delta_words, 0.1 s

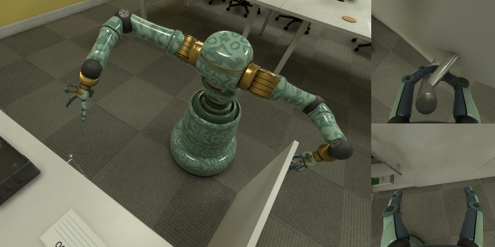R -355 561 455, -41 74 -53, -79 0 61, 83, tips 0 -49 96, 0 49 97. L 463 615 303, -48 87 5, -1 -6 100, 0, tips 0 5 94, 0 -1 93. Camera 1234, 8 79 61, 99 -11 0

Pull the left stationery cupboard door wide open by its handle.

R right 0t500500500i500500500 L right 11 near 9 ccw 3 tipright 1 open 1t500503501i500496502
